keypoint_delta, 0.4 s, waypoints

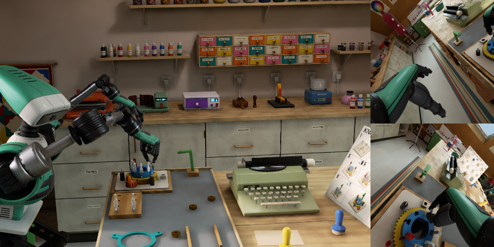R -151 591 1848, 2 100 0, 100 -2 2, 0, tips 15 36 124, 16 56 125, 7 45 63, -10 43 56, -22 41 51. L -274 501 2129, 0 100 -1, -100 0 -8, 96, tips 15 12 123, 21 -106 124, 4 -106 125, -13 -107 122, -28 -104 102. Base. Camera 701, 0 23 97, 100 2 0

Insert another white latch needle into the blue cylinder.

R500500500496500500504500500t500497500i499502500m500500500r500500500l501499501 L499501500501499502501499501 B500500500
